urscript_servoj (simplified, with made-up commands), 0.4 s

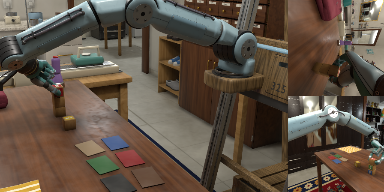R joints -4 65 -20 52 -26 99 68, 857 -225 91, -71 1 -71, -1 -100 -1, 30, tips 15 22 124, 23 66 126, 6 66 125, -10 42 56, -22 42 51. Torso joints 509. Camera 1097 894 449, -43 -84 -32, -89 45 1
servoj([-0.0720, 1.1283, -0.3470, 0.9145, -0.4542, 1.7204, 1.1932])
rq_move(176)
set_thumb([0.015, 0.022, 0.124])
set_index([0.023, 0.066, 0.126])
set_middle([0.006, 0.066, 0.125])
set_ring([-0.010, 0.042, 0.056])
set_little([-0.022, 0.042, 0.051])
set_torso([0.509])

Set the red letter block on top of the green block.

servoj([-0.0719, 1.1266, -0.3474, 0.9174, -0.4544, 1.7186, 1.1931])
rq_move(171)
set_thumb([0.015, 0.020, 0.124])
set_index([0.023, 0.067, 0.126])
set_middle([0.006, 0.068, 0.125])
set_little([-0.021, 0.041, 0.052])
